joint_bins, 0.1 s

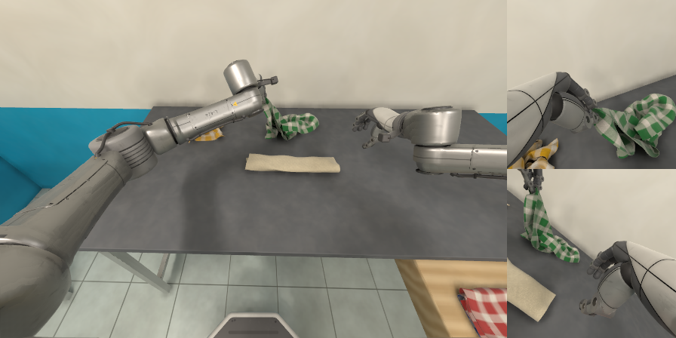R joints 67 87 -92 120 14 -35 92, 658 -356 962, 31 4 -95, 94 12 31, 50, tips 13 18 134, 25 84 135, 7 84 135, -11 84 132. L joints 69 23 -59 76 27 -60 79, 842 -37 985, 25 -30 -92, -97 -6 -25, 0, tips 19 -50 132, 25 -61 136, 6 -57 134, -12 -54 131. Torso joints 691. Base. Head 0 48. Camera 135 -2 1388, 67 0 -75, 0 -100 0

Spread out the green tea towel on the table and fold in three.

127 128 129 128 126 128 129 122 128 128 128 128 128 128 128 128 128 128 128 128 128 129 128 129 126 128 129 0 128 128 128 128 128 128 128 128 128 128 128 128 128 128 128 128 128 128
